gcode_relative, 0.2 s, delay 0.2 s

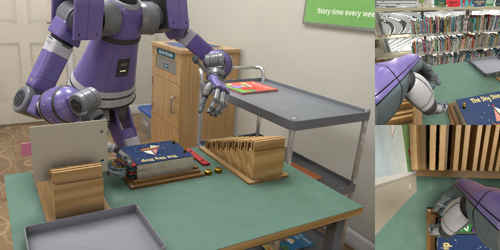R 406 -231 63, 66 57 -50, -37 -33 -87, 27, tips 15 26 124, 21 68 126, 4 68 125, -12 69 121. L 417 81 192, 5 -58 -81, -97 18 -19, 36, tips 15 -21 125, 21 -72 125, 4 -73 125, -12 -73 122. Base. Camera 1276 -798 538, -70 65 -31, 67 74 4

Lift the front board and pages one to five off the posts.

T1 G91 G1 X0.1 Y2.1 Z3.0 A0.0 B0.0 C0.0 S28.2
T2 G91 G1 X0.0 Y0.0 Z0.0 A0.0 B0.0 C0.0 S36.4
